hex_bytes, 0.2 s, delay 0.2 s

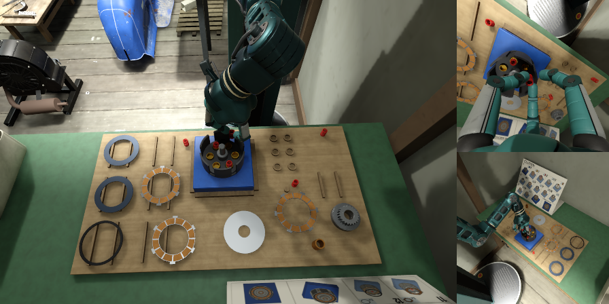R 5 485 315, 5 100 8, 100 -5 3, 18, tips 0 -16 152, 18 11 153, -14 8 152. Base. Camera 1450, -1 89 46, 100 1 0

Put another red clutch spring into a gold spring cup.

7FC7FE818800800800E61800800800800800800800800800800800800
